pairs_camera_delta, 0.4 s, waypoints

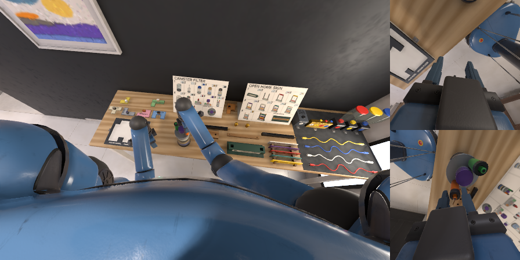R -54 -10 799, 0 46 89, -37 -82 43, 32. L -261 73 802, 0 46 89, 52 76 -40, 56. Base. Camera 947, 0 -46 -89

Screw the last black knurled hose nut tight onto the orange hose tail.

R: position x=+0 y=+0 z=+0 rotation rx=+0.3 ry=-25.5 rz=-49.0 | L: position x=+0 y=+0 z=+0 rotation rx=+0.2 ry=-0.1 rz=-0.2 | base forward=+0 left=+0 turn_left=+0.0
